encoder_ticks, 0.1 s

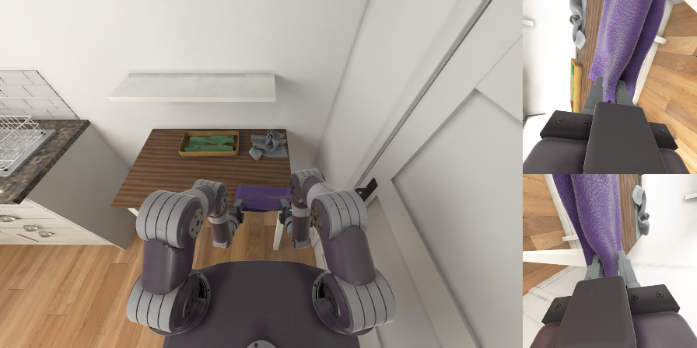R joints -11 62 48 91 0 -87 -85, 465 -107 30, 89 18 -42, 42 0 91, 30. L joints -11 45 78 68 0 -76 -85, 466 106 30, 89 -19 -42, -43 0 -90, 26. Torso joints 817. Base. Head 0 52. Camera 18 0 845, 61 0 -79, 0 -100 0
1918,2751,2600,3089,2047,1056,1077,30,1918,2559,2930,2825,2044,1186,1083,26,817,0,0,2048,2049,2640

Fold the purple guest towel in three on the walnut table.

1922,2743,2602,3094,2042,1051,1074,36,1917,2543,2932,2837,2046,1186,1080,36,816,0,0,2048,2049,2640
